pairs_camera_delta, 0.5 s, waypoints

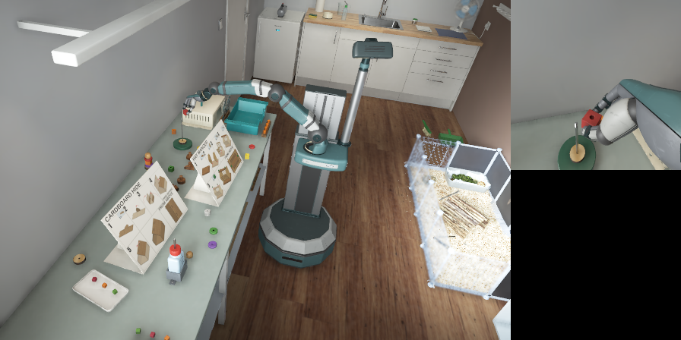R -415 -351 2178, -48 86 18, -66 -49 57, 12, tips 15 28 124, 16 64 125, 6 45 63. Base. Camera 2074, 8 -80 -60

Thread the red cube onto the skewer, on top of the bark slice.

position x=-18 y=+10 z=-9 rotation rx=+0.1 ry=-0.9 rz=-0.7 grip=-12 thumb thumb_x=+2 thumb_y=+14 thumb_z=-3 index index_x=+2 index_y=-13 index_z=-4 middle middle_x=+0 middle_y=+0 middle_z=+0 | base forward=+0 left=+0 turn_left=+0.0
